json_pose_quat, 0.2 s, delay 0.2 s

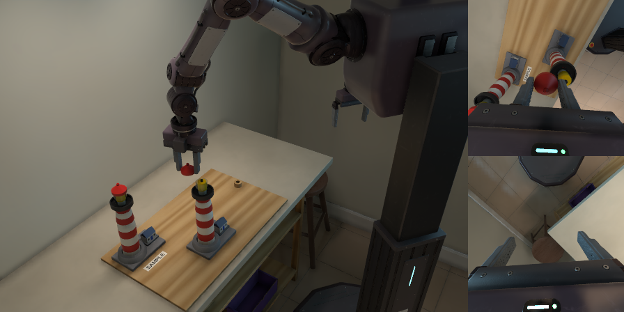R 369 -69 214, 0 0 -100, 0 100 0, 110. L 153 568 299, 0 0 -100, -57 -82 0, 42. Base. Camera -857 731 1021, 79 -23 -56, -30 -95 -2
{"right": {"position": [0.369, -0.069, 0.214], "rotation": [0.001, 0.000, -1.000, 0.001], "gripper": 0.110}, "left": {"position": [0.153, 0.568, 0.299], "rotation": [0.002, -0.954, 0.299, 0.000], "gripper": 0.042}, "base": [0.000, 0.000, 0.000]}

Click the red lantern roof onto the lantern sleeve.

{"right": {"position": [0.369, -0.070, 0.214]}, "left": {"position": [0.126, 0.538, 0.298], "rotation": [-0.002, -0.956, 0.293, 0.000], "gripper": 0.030}}
